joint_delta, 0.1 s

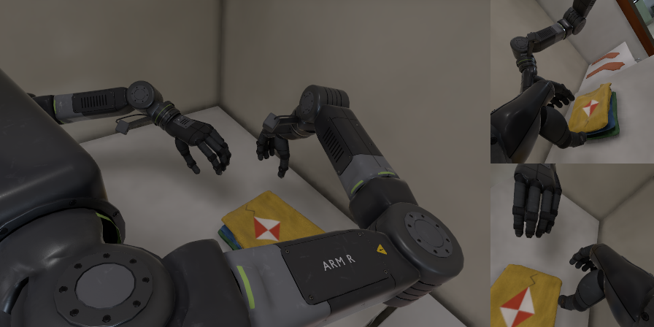R joints 76 25 -76 83 88 -66 -18, 501 -14 197, -7 -5 -100, 30 95 -7, 64, tips 14 8 125, 21 86 126, 4 86 126, -13 87 122, -27 89 109. L joints 27 50 -37 115 100 -47 -50, 384 86 182, 14 -49 -86, -16 85 -50, 64, tips 15 -8 124, 21 -87 126, 4 -86 126, -13 -87 122, -28 -88 109. Torso joints 341. Base. Camera 2 -344 682, 59 49 -64, 68 -72 8

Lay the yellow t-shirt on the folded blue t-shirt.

R503553506561495519545511t501493500i500506500m500506500r500506500l500505499 L497526507536477522565509t500506500i500494500m500494500r500494500l501496499 B500500500
